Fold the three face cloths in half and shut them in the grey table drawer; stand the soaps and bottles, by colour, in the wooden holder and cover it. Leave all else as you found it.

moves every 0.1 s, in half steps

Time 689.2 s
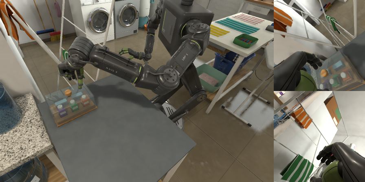C544 R479668521411542482459409492045t515517625i521577625m504577625r488577622l472579610e544621588 L443611377489599491568501427059t515490624i524416625m507416625r490460566l478461560e531586356

L586490481501488498500e582498450
L583492482501488498500
L579496484501488498500
L574496485500490500500
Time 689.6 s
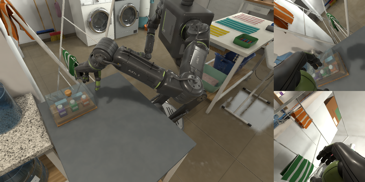C544 R479668521411542482459409492045t515517625i521577625m504577625r488577622l472579610e544621588 L461610372490599490575500433059t515490624i524416625m507416625r490460566l478461560e549586346

L575498486500490500500
L574498488500490500500
L575498486501492498500
L575498486501492498500
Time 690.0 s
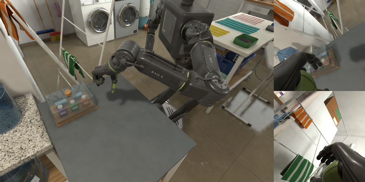C544 R479668521411541482459409492045t515517625i521577625m504577625r488577622l472579610e544621588 L477610369491599489579500439059t515490624i524416625m507416625r490460566l478461560e567582341

L574498488500490500500
L574498488500490500500
L574498488500490500500
L571498489501490498500
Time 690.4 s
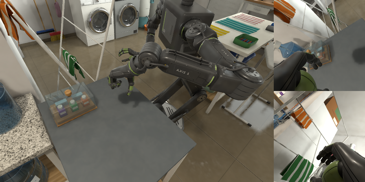C544 R480668521411541482459409492045t515517625i521577625m504577625r488577622l472579610e544621588 L493610366492599488584500445059t515490624i524416625m507416625r490460566l478461560e586572340

L560498491501492498500
L541498495500496500500
L520500499500498500500
L506500499
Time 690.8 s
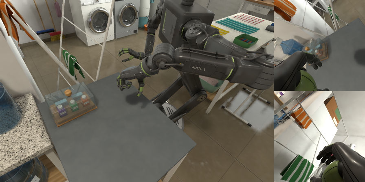C544 R480668521411541482459409492045t515517625i521577625m504577625r488577622l472579610e544621588 L501610365492599489585501448059t515490624i524416625m507416625r490460566l478461560e598563343

hold
hold
hold
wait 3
L496498502
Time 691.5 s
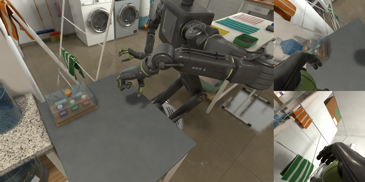C544 R480668521411541482459409492045t515517625i521577625m504577625r488577622l472579610e544621588 L501610365493599489585500448059t515490624i524416625m507416625r490460566l478461560e598563343

hold
L499498502
hold
hold
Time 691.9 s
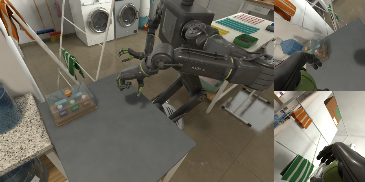C544 R480668521411541482459409492045t515517625i521577625m504577625r488577622l472579610e544621588 L501610365493599489585500448059t515490624i524416625m507416625r490460566l478461560e598563343

hold
hold
hold
hold
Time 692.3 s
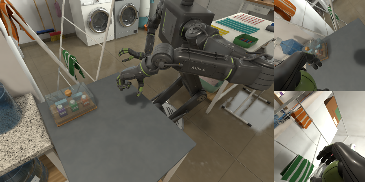C544 R480668521411541482459409492045t515517625i521577625m504577625r488577622l472579610e544621588 L501610365493599489585500448059t515490624i524416625m507416625r490460566l478461560e598563343

hold
hold
hold
hold
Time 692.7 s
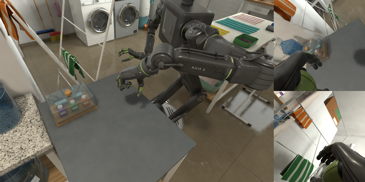C544 R480668521411541482459409492045t515517625i521577625m504577625r488577622l472579610e544621588 L501610365493599489585500448059t515490624i524416625m507416625r490460566l478461560e598563343

done
